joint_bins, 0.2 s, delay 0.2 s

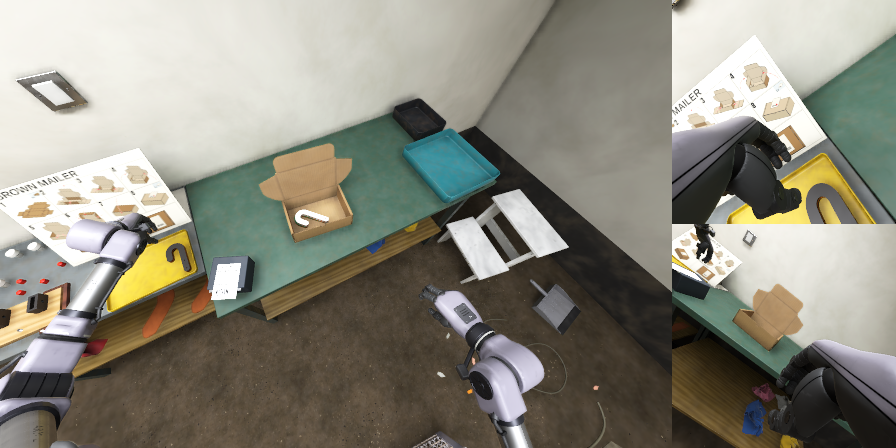R joints -30 29 138 41 -47 -18, 358 -237 133, 28 20 -94, 77 54 35, 30, tips 15 25 124, 22 69 125, 5 69 125, -11 40 66, -27 38 60. L joints -3 56 86 31 -56 44, 455 661 124, 0 0 -100, -78 -63 0, 35, tips 15 -22 125, 23 -72 126, 5 -72 125, -11 -40 66, -27 -38 60. Torso joints 508. Base. Head 8 62. Camera 224 9 803, 47 7 -88, 14 -99 0

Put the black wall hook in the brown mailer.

127 130 128 128 129 129 79 128 128 128 128 128 128 128 128 128 128 128 128 128 128 128 135 114 115 120 134 119 93 128 128 128 128 128 128 128 128 128 128 128 128 128 128 128 128 128 128 128 128 128
